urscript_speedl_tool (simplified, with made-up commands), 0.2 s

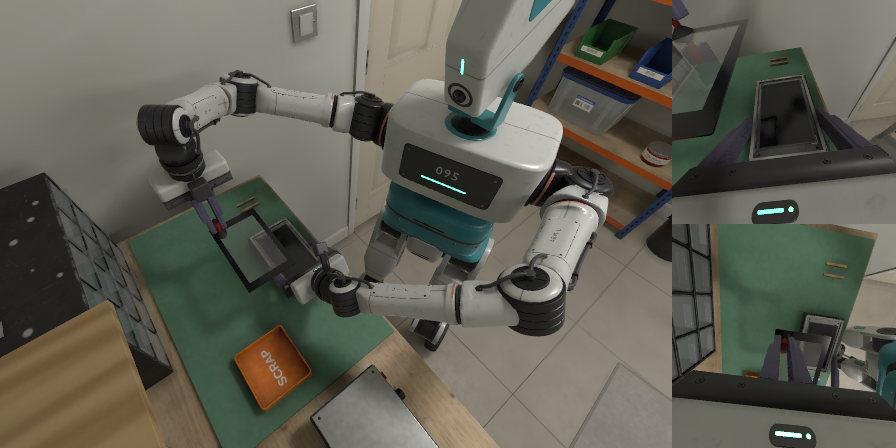R -263 570 428, 1 100 0, 79 -1 61, 12. L -110 720 429, -50 56 66, 80 0 61, 116. Base. Camera 1648, 0 80 60, 100 0 0

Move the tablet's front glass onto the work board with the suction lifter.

right: speedl(in_tool([-0.037, -0.199, 0.044, 0.00, 0.00, 0.00]), a=5)
right: rq_move(254)
left: speedl(in_tool([0.000, 0.000, 0.000, 0.00, 0.00, 0.00]), a=5)
left: rq_move(44)
set_base([0.000, 0.000, 0.00])
